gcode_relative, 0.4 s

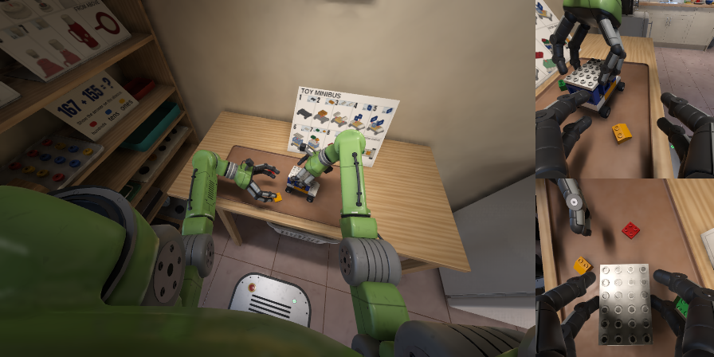R 548 9 106, 10 47 -88, 98 -20 0, 69, tips 18 -42 145, 18 43 145, -18 37 146, -18 -37 146. L 460 97 115, 13 -90 -41, -99 -14 0, 87, tips 18 52 147, 18 -52 147, -18 -52 147, -18 52 147. Base. Head 15 56. Camera 100 20 697, 54 15 -83, 26 -96 0

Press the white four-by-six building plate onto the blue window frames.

T1 G91 G1 X-0.3 Y-1.3 Z3.3 A0.0 B0.0 C0.0 S69.2
T1 M100 (middle) 0.0 4.5 -0.7
T1 M100 (ring) 0.0 -4.9 -0.5
